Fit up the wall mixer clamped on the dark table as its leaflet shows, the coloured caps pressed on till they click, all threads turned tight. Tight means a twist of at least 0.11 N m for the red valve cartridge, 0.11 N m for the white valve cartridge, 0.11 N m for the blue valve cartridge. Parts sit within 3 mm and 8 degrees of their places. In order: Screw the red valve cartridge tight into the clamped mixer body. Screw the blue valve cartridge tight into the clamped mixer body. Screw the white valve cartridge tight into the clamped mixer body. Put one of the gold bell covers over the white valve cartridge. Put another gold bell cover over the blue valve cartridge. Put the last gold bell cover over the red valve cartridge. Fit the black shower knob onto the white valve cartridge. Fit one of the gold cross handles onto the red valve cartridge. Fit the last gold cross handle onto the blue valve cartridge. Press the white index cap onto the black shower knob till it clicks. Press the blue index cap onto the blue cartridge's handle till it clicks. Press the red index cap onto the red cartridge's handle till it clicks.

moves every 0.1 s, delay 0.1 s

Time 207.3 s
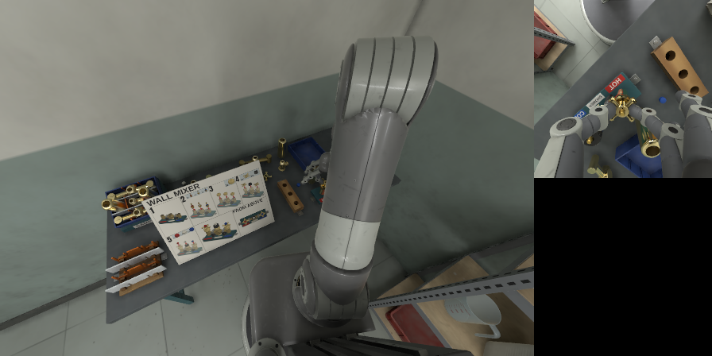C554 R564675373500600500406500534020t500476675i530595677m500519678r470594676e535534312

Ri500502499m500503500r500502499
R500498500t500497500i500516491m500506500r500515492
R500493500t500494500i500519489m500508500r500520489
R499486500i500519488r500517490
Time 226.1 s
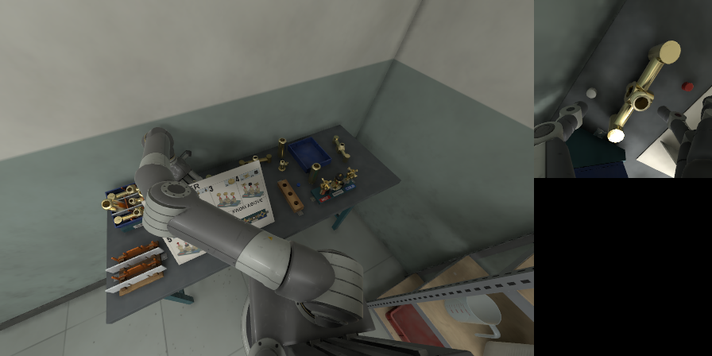C554 R403694381507600496586492449119t500428676i530625657m500570678r470624658e445598301

R500505500
R502501501
R505500502
R508499503
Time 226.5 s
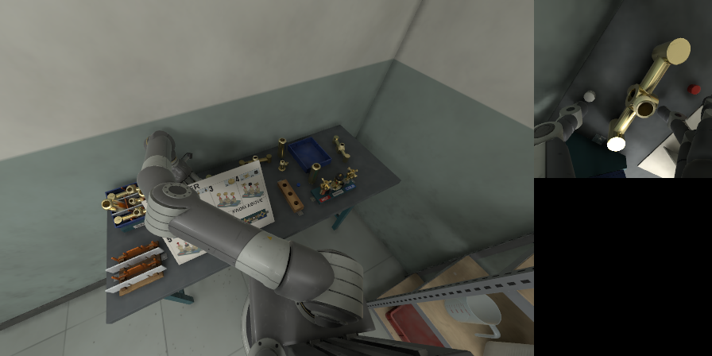C554 R403697382507600496586492449119t500428676i530625657m500570678r470624658e444600302

R510499504
R511500505
R511500505
R511500504
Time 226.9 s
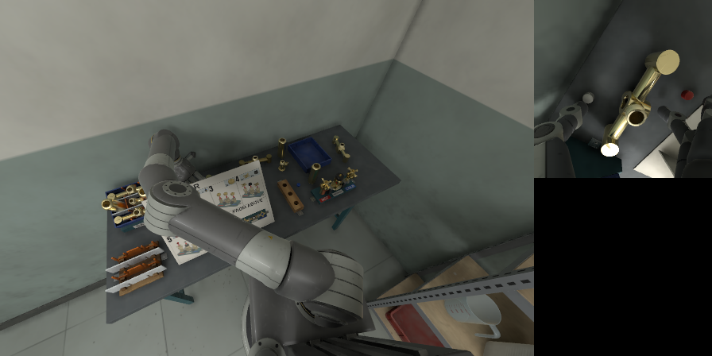C554 R407697383506600496586492449119t500428676i530625657m500570678r470624658e445598302

R510500504
R510499505
R511499505
R511500505
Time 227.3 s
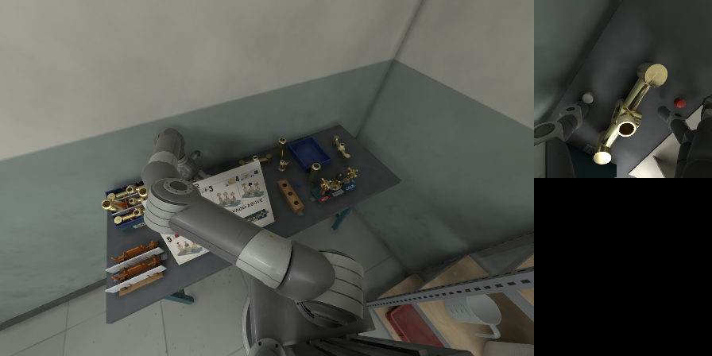C554 R412697385507600496586492449119t500428676i530625657m500570678r470624658e446596303

R510500504
R509500504
R508500504
R505500502
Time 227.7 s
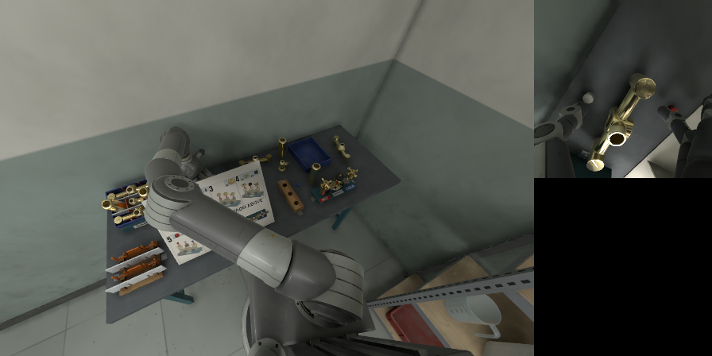C554 R416697387507600496586492449119t500428676i530625657m500570678r470624658e446595304

R503500501
hold
hold
hold
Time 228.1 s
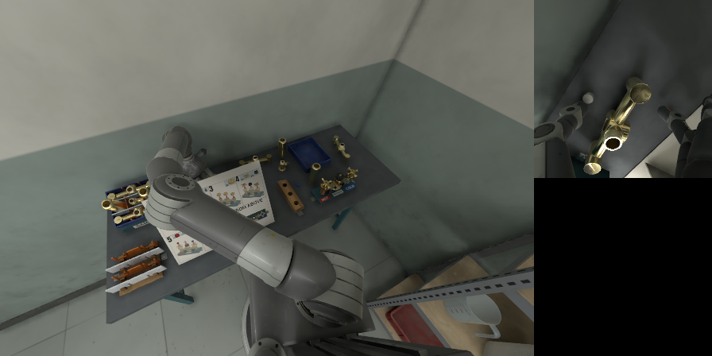C554 R418697388507600496586492449119t500428676i530625657m500570678r470624658e447595304

R499499500500500498500
R498498499501500497500
R498498498502500495500
R497498498502500495500
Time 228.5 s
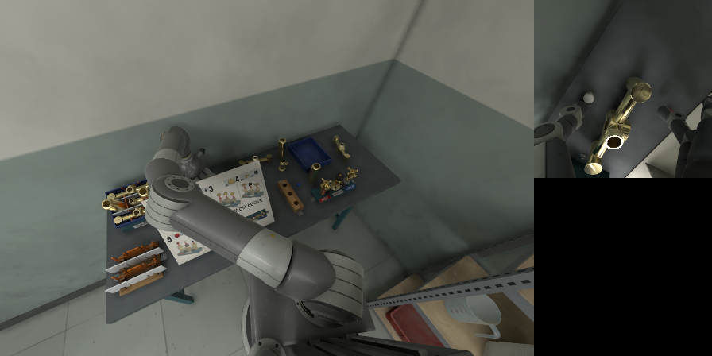C554 R417697388510599497585490449119t500428676i530625657m500570678r470624658e446596304

R500499500501499496500
R504499502
R509499503500500500500
R511500504
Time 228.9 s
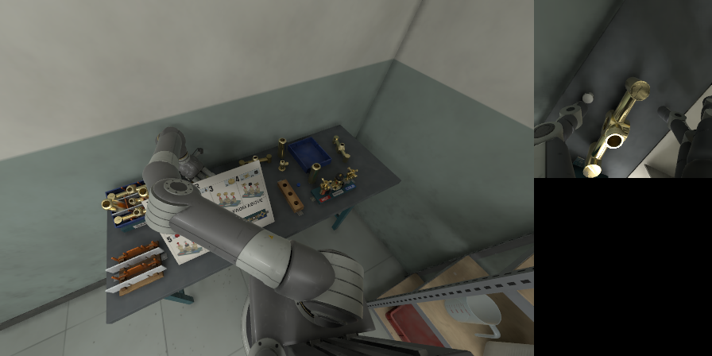C554 R418696388515599498585486449119t500428676i530625657m500570678r470624658e445598303

R511500504
R511500505
R511499505
R511499504
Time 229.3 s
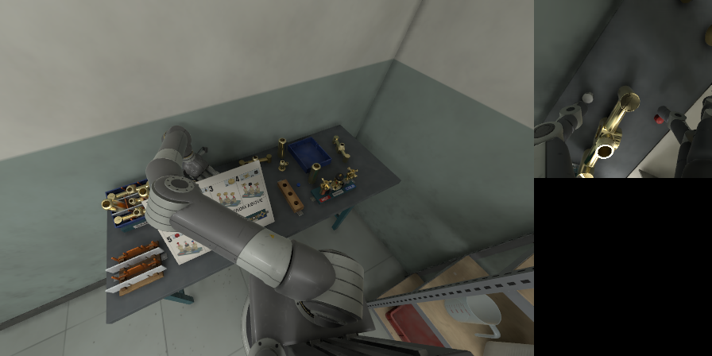C554 R423696390514599498585487449119t500428676i530625657m500570678r470624658e446596304

R511500504
R511500504
R511500505
R511500505
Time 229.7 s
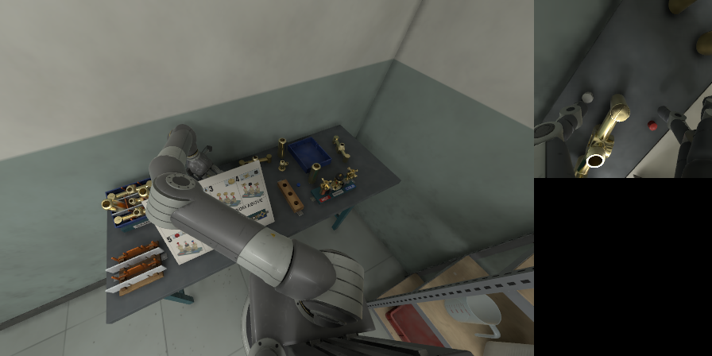C554 R428696392514599498585487449119t500428676i530625657m500570678r470624658e447594304

R511500504
R509499503
R505499502
R502500501
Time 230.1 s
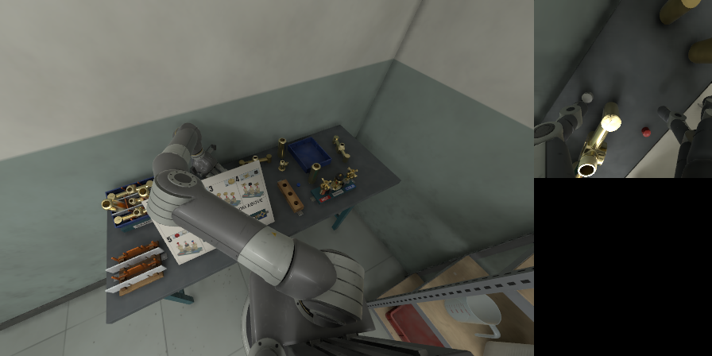C554 R432696393514599498585487449119t500428676i530625657m500570678r470624658e448593306

hold
R501500500
hold
hold
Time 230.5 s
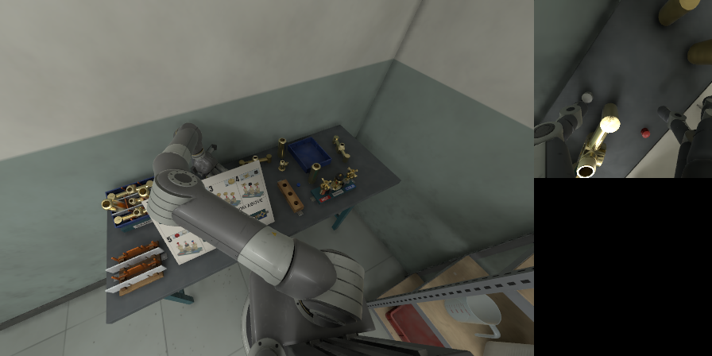C554 R433696393514599498585487449119t500428676i530625657m500570678r470624658e448593306

R499500502
R498500504
R497500506
R497500506
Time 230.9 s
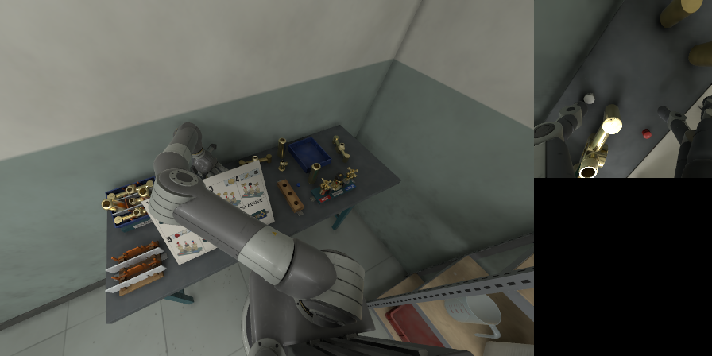C554 R432696395514599498585487449119t500428676i530625657m500570678r470624658e448594307

R501500504
R505500501
R508499499e498499496
R509499498
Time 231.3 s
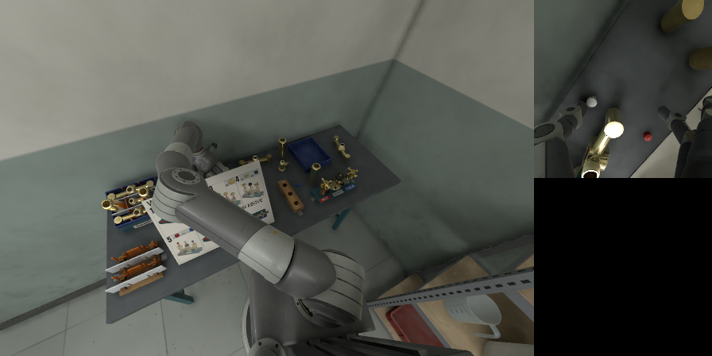C554 R433696396514599498585487449119t500428676i530625657m500570678r470624658e449595308

R511500499
R512500499
R511500499
R510500499
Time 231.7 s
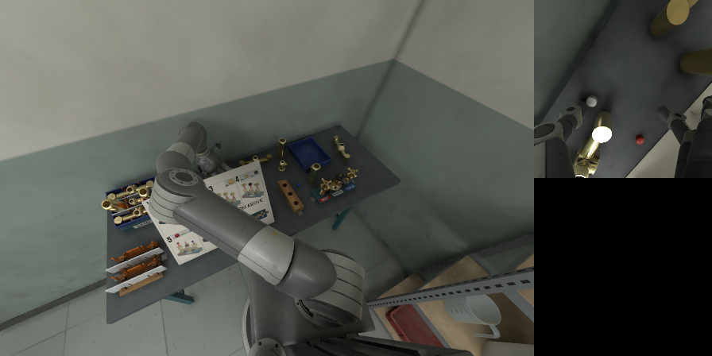C554 R437697395514599498585487449119t500428676i530625657m500570678r470624658e448593307

R511500499
R512500499
R511500499
R511500498
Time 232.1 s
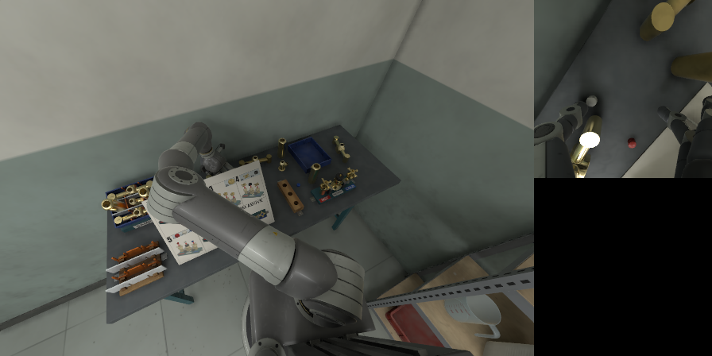C554 R442697395514599498585487449119t500428676i530625657m500570678r470624658e449591306

R510499499
R509499499
R505500500
R502500500
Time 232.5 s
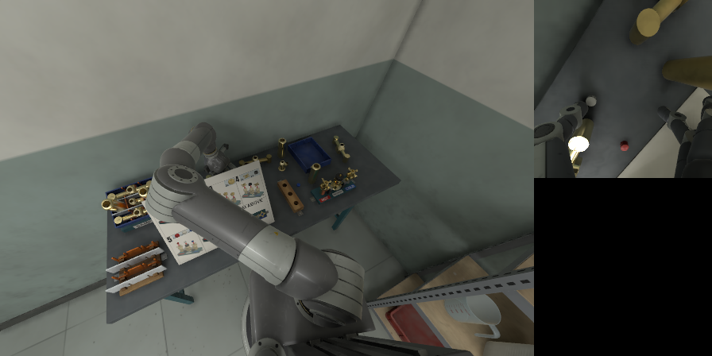C554 R446696394514599498585487449119t500428676i530625657m500570678r470624658e449589306

R501500500
hold
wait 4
R499495499
R498490499
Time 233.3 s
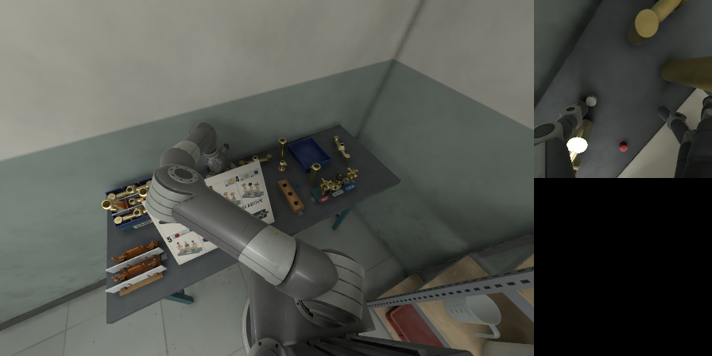C554 R447696394514599498585487449119t500428676i530625657m500570678r470624658e449589306

R496483498
R494478497
R494477497
R495481498
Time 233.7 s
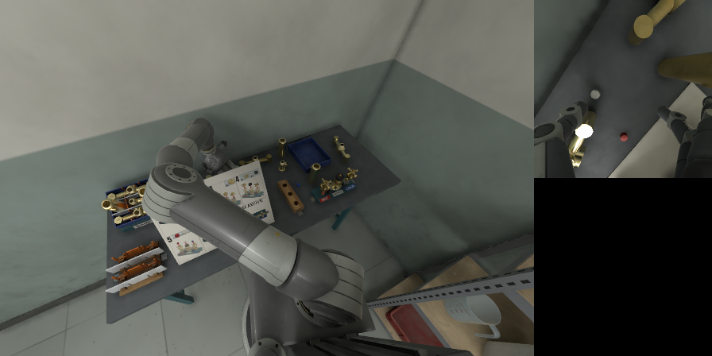C554 R445690393514599498585487449119t500428676i530625657m500570678r470624658e450585304

R497489499
R499496499
hold
R500499500
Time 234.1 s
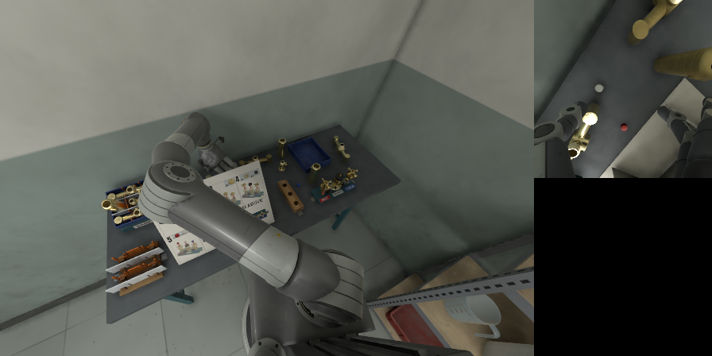C554 R443684393514599498585487449119t500428676i530625657m500570678r470624658e450583302

hold
R500500500
Rt500499500
Rt500496501m500503501
Rt500490501m500510501
Rt500484501m500515501
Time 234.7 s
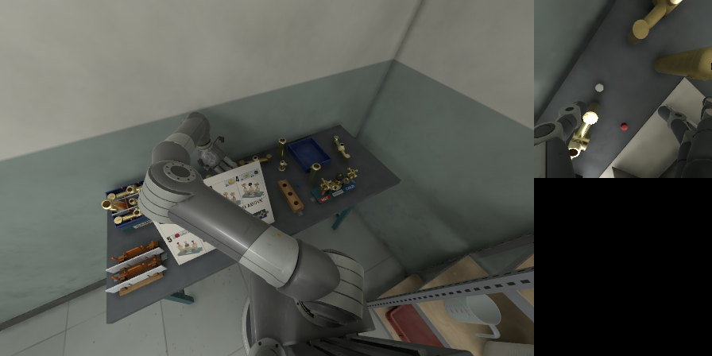C554 R443684393514599498585487449124t500425676i530625657m500573678r470624658e450583303

Rt500486500m500515500
Rt500492500
Rt500494499m500504499
hold
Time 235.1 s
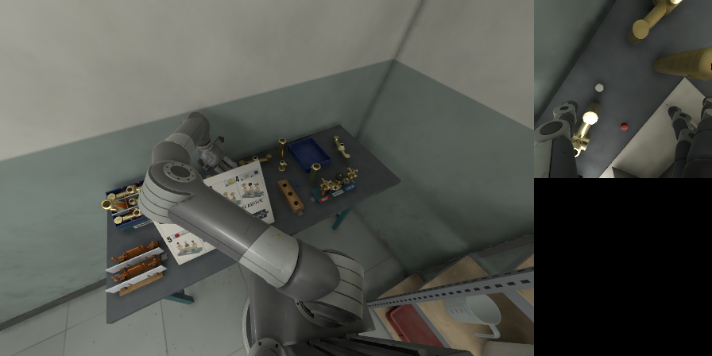C554 R443684393514599498585487449152t500410677i530625657m500590679r470624658e450583302

Rt500498499
Rt500504500m500496500r500501499
R499498501501500500500t500512500m500488500
R498497502502499501500t500511500m500488500
R494496502504498501500t500510499m500489499
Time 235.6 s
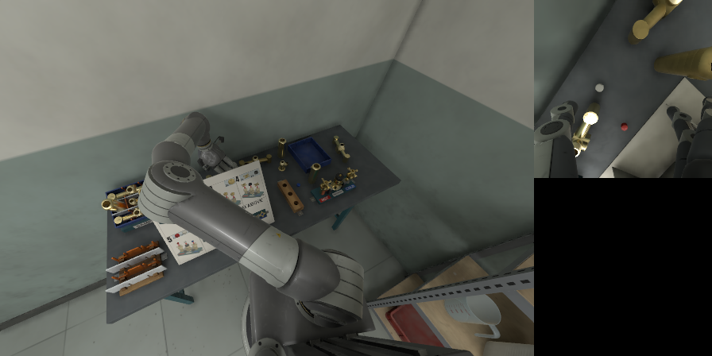C554 R443684393514599499585487449148t500413677i530625657m500584679r470623659e450583302

R491495503505497501500t500508499m500489499
R487495504505496501500t500507499m500489500
R486497504506495501500t500506499m500488500
R487498504506493501500t500507500m500487500
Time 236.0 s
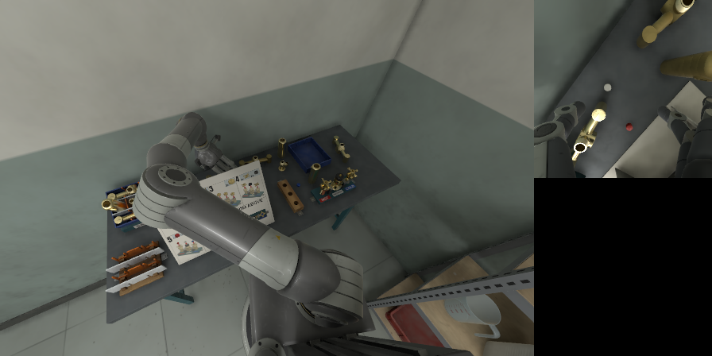C554 R439682395513599506588492452121t500424676i530625657m500569678r470623659e449582299

R488499503505493501500t500508500m500488500
R490500504504493500500t500509500m500487500
R492500504503492500500t500509500m500487498
R493500504503492500500t500509500m500488493
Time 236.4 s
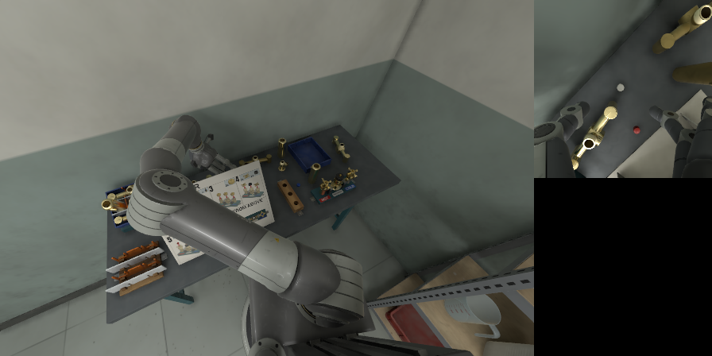C554 R434682397511598514592495461098t500433676i530625657m500554678r470623659e448581296

R495500504503492500500t500509500m500487486
R498501504503492500500t500510500m500488485
R500501505503492500500t500510500m500489490
R502502506502492500500t500510498m500490495
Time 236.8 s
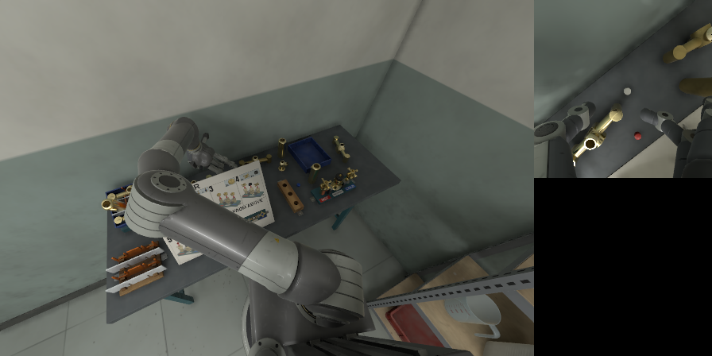C554 R431682399509598520596497473070t500443676i530625657m500536665r470623659e448581295

R504504506502493500500t500512491m500492499
R507507507501495500500t500512487
R509510507500496500500t500512484
R509512507t500511489
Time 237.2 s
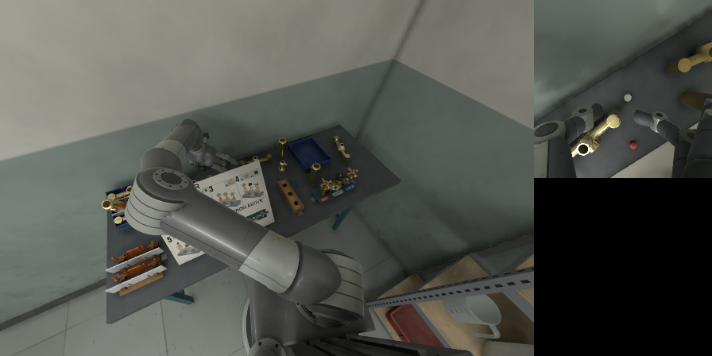C554 R433684402507597523599497483045t500458669i530625657m500526660r470623659e449580296

R507512505t500508495
R505512503t500506499
R503512501t500505501
R501510501t500499500m500498499
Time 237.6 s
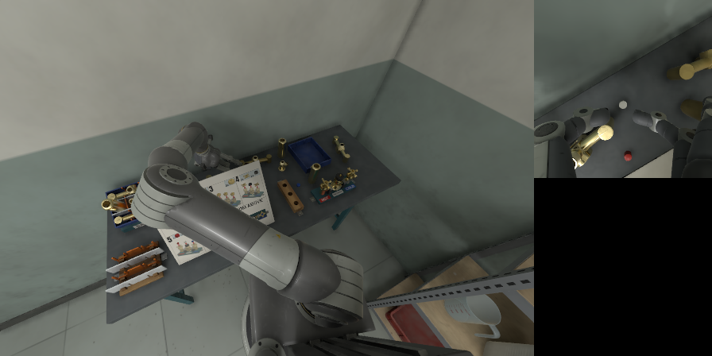C554 R436689404507597523599497485032t500469657i530625657m500525660r470623659e449582300

R500507500t500503500m500499500r500502498
R501504500m500501500
R501502500m500501500r500503497
hold
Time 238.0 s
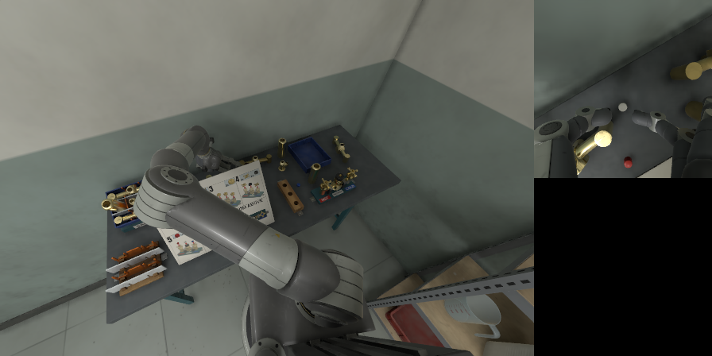C554 R436693404507597523599497485029t500472658i530625657m500524660r470622659e449583300

R500501500
hold
hold
hold
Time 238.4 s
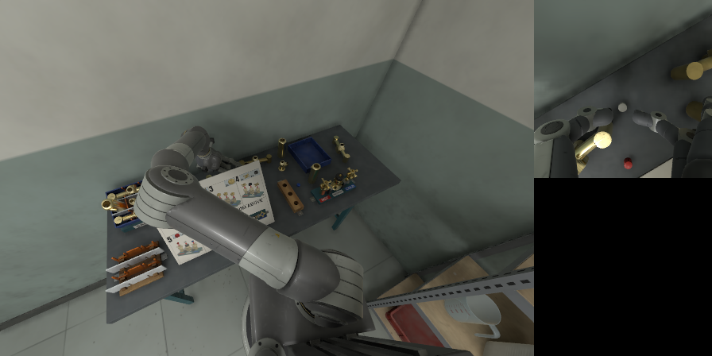C554 R436693404507597523599497485028t500473658i530625657m500525660r470622659e449584300

R500502500e498504499
R500505500
R500510500
R501514500
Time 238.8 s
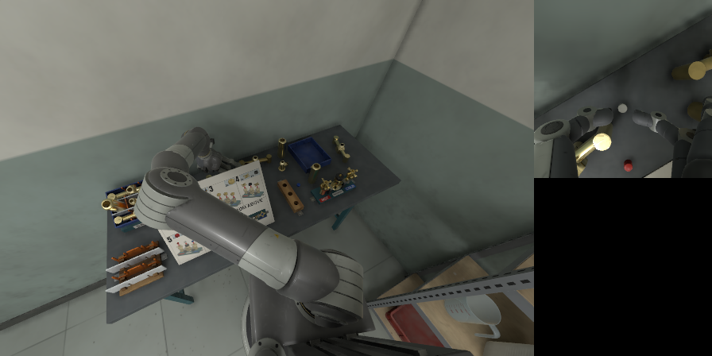C554 R436695404507597523599497485028t500473658i530625657m500525660r470622659e448585300

R501516500
R500516500
R500513500
R500508500
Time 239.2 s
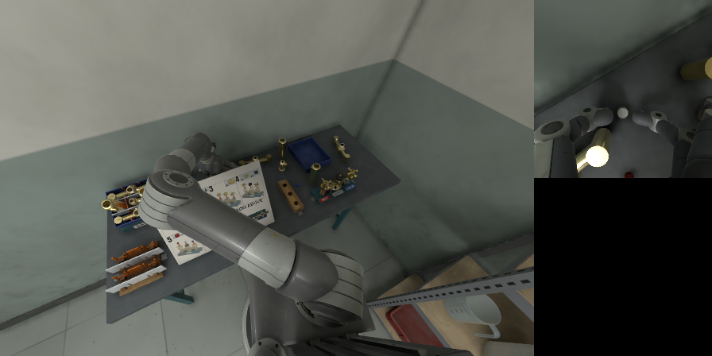C554 R437702404507597523599497485028t500473658i530625657m500525660r470622659e448588302

R500504500
hold
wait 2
Rt500504500m500495500r500502498
hold
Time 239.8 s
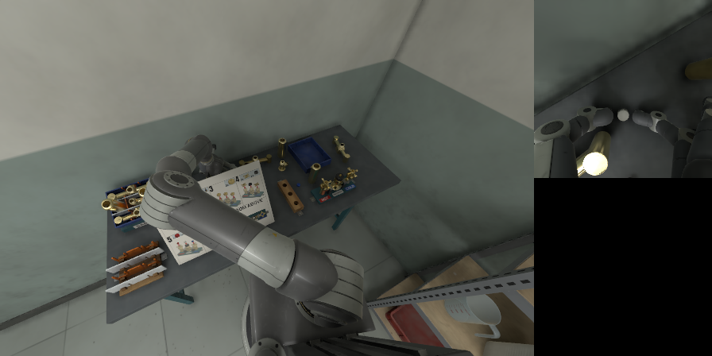C554 R436703404507597523599497485028t500473658i530625657m500525660r470622659e447590302

Rt500504500m500495500
Rt500504500m500495500r500503497
Rm500495500
Rt500503500m500495500
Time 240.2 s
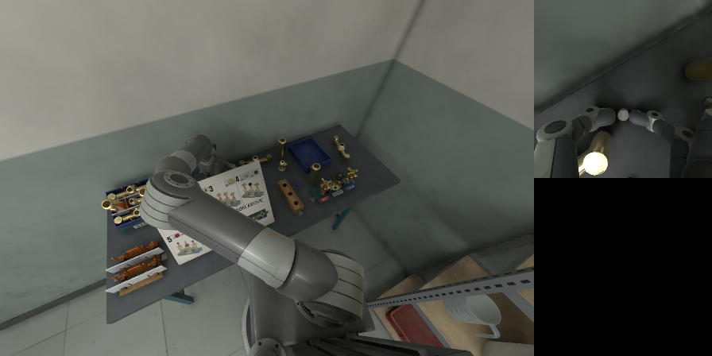C554 R436703404507597523599497485018t500477658i530625657m500519660r470621660e447590302

Rt500504500m500495500
Rt500504500m500495500
Rt500501499i500499501m500498499r500503497
Rt500502497i500495505m500495496r500500499
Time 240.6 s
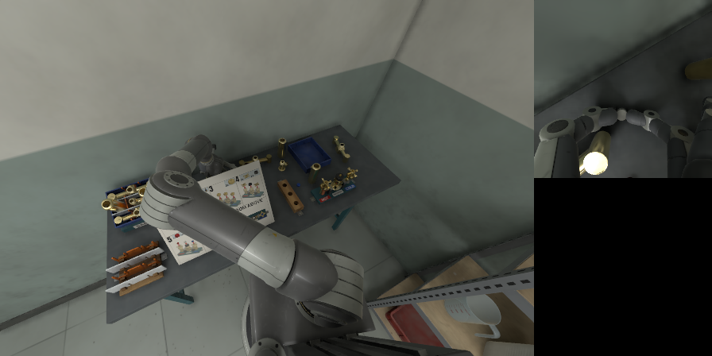C554 R436703404507597523599497485011t500480659i530625657m500515661r470621660e447590302

Rt500504496i500493506m500491494r500496503
Rt500504497i500493506m500493496r500494505
Ri500492506m500494498r500495504
Ri500492506m500493497r500496503
